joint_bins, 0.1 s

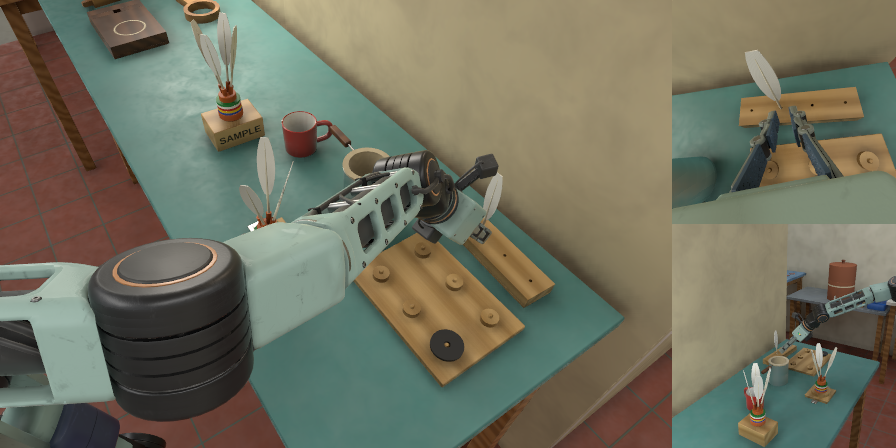R joints -1 86 63 68 -104 32 -140, 693 433 65, 49 42 -77, 69 -72 4, 21. Torso joints 426. Base. Camera 504 -118 693, -5 65 -75, 100 7 0

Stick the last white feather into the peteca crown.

125 130 128 122 131 128 124 28 128 128 128 128
